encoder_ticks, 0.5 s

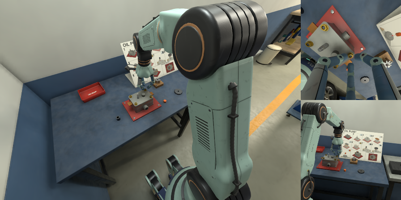R joints 9 13 91 2 64 59, 475 -73 113, 0 1 -100, 35 -94 -1, 21, tips 0 -18 147, 16 10 147, -16 9 147. Torso joints 157. Camera 47 168 554, 55 -36 -76, -55 -84 0
2153,2198,3085,2076,2780,2722,21,0,-18,147,16,10,147,-16,9,147,157

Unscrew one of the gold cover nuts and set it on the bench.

2154,2204,3097,2079,2761,3503,22,0,-19,147,16,9,147,-16,9,147,157
